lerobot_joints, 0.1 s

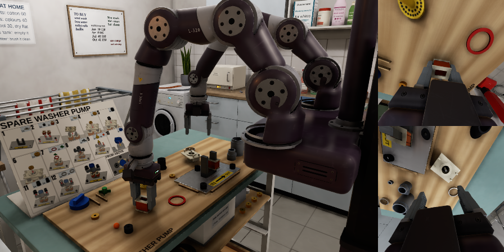R joints -9 41 20 84 0 35 -111, 498 -115 130, 0 0 -100, 86 50 0, 80. L joints 16 32 49 86 0 14 -91, 392 285 36, 0 0 -100, -96 -27 0, 42. Torso joints 825. Base. Camera -159 744 482, 61 -74 -29, -77 -63 -1
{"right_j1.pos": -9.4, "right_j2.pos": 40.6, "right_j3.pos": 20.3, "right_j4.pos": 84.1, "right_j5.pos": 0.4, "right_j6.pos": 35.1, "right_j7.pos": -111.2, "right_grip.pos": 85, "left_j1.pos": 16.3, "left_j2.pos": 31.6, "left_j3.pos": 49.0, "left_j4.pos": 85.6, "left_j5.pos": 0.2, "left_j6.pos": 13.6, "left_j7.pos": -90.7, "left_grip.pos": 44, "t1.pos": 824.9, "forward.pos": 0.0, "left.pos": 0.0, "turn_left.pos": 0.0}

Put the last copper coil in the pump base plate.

{"right_j1.pos": -9.4, "right_j2.pos": 40.6, "right_j3.pos": 20.3, "right_j4.pos": 84.2, "right_j5.pos": 0.4, "right_j6.pos": 35.1, "right_j7.pos": -111.2, "right_grip.pos": 85, "left_j1.pos": 16.2, "left_j2.pos": 31.5, "left_j3.pos": 49.0, "left_j4.pos": 85.7, "left_j5.pos": 0.2, "left_j6.pos": 13.6, "left_j7.pos": -90.6, "left_grip.pos": 36, "t1.pos": 824.9, "forward.pos": -0.1, "left.pos": 0.0, "turn_left.pos": 0.0}
